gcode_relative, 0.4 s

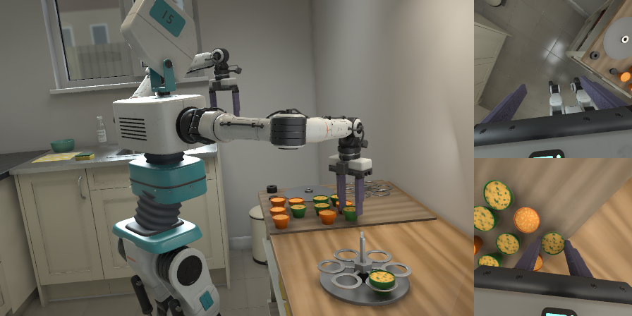R 359 -533 910, 0 0 -100, -13 -99 0, 53. L 428 104 1166, 0 0 -100, 0 -100 0, 128. Base. Camera -697 -1199 1373, 65 73 -22, 73 -68 -8

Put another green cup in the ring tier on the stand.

T1 G91 G1 X-58.0 Y-33.2 Z25.0 A0.0 B0.0 C0.0 S49.7
